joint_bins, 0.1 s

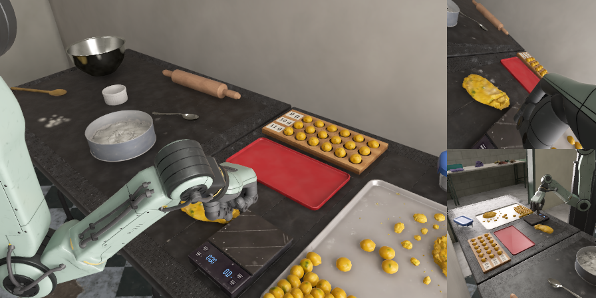R joints 62 -12 141 37 -104 -45, 334 -194 83, 8 0 -100, 100 1 8, 0, tips 27 52 97, 24 57 149, 7 53 90, -13 48 80. Torso joints 538. Base. Camera -129 -488 614, 70 44 -56, 49 -87 -7

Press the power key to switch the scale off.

140 121 131 135 124 115 0 128 128 128 128 128 128 128 128 128 128 128 128 128 128 128 128
